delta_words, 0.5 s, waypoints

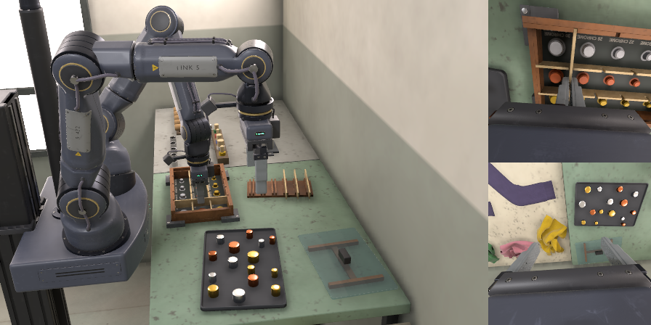R 10 476 955, 0 100 0, -13 0 99, 110. L -154 795 1432, 0 100 1, -14 -1 99, 3. Base. Camera 840, -1 43 90, 100 3 0

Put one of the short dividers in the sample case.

R right 0 tipaway 0 L down 10 close 3 B500500500
